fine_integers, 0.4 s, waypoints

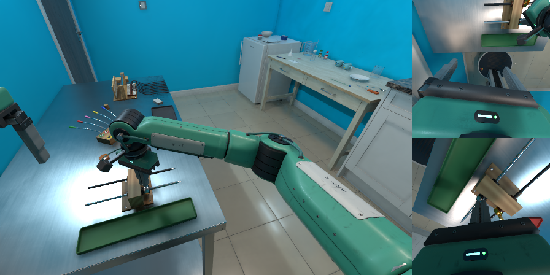R 566 137 83, -1 0 -100, 50 87 0, 2. L 431 313 328, 0 0 -100, 0 -100 0, 110. Camera 141 -8 560, 79 -10 -60, -12 -99 0
56601,13726,8290,-8110,-30248,-31,202,43137,31255,32756,31398,19,-41,11000

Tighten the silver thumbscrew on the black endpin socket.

56592,13652,8279,-19652,-24385,86,95,43147,31225,32738,31410,17,-27,11000
